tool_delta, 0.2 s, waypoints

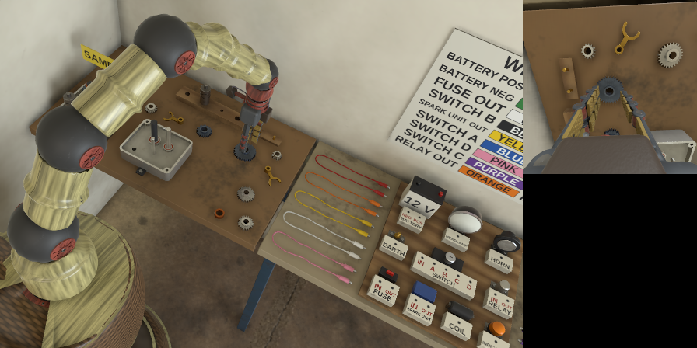R 139 1109 900, 0 100 0, -45 0 -89, 43. Base. Camera 1169, 13 81 57, 99 -16 0

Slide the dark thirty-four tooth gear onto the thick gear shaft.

R499499500 B500500500
